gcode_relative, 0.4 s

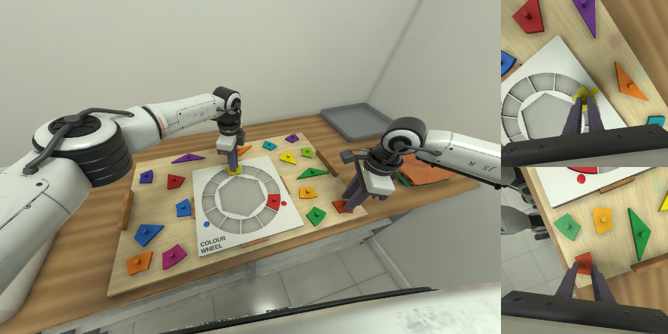R 376 -356 54, 0 -1 -100, 94 -35 1, 32. L 577 -8 52, 0 0 -100, 94 -35 0, 12. Base. Camera 148 -11 521, 66 -9 -74, -14 -99 0

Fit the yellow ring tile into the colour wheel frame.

T1 G91 G1 X0.0 Y0.0 Z-12.7 A0.3 B0.1 C0.3 S32.0
T2 G91 G1 X0.1 Y-0.1 Z-7.0 A0.0 B0.0 C0.0 S0.0
